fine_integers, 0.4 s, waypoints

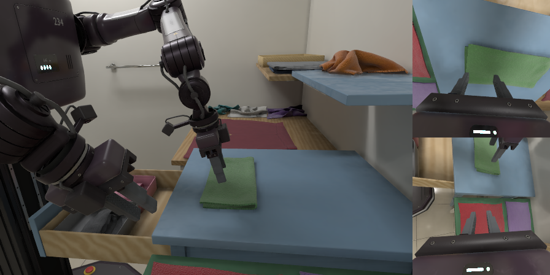R 430 -263 278, 45 42 -78, 87 0 50, 24. L 535 -20 225, 25 9 -96, -8 99 7, 56. Base. Camera 585 -579 510, -14 93 -33, 99 14 -4
42971,-26302,27818,19293,21794,10089,2380,53461,-2013,22493,-1009,28782,1131,5596,0,0,0

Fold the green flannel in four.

42960,-26288,27822,19295,21796,10112,2380,54565,-4568,20272,194,28759,1974,5596,3,12,-4
